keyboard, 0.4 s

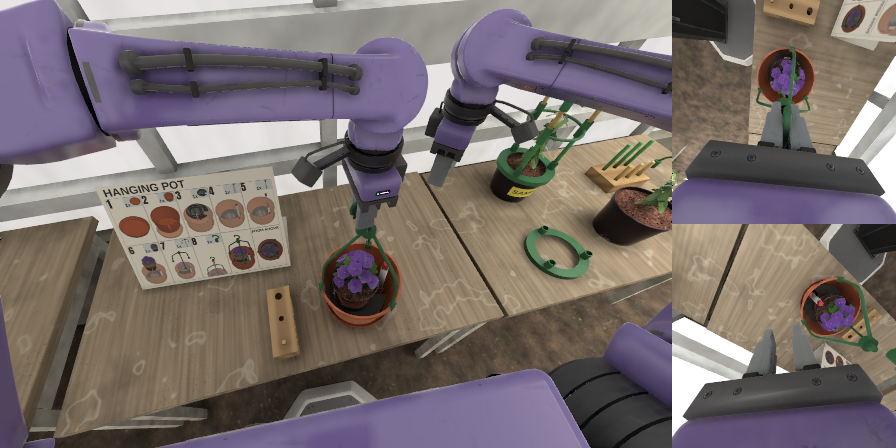R 195 361 381, 1 100 0, -50 1 -87, 26. L 43 350 270, -1 100 0, -25 -1 97, 11. Base. Head -10 54. Camera 742, 0 81 59, 100 0 0

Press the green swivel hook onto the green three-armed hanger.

L> d7 r1 w7 x11
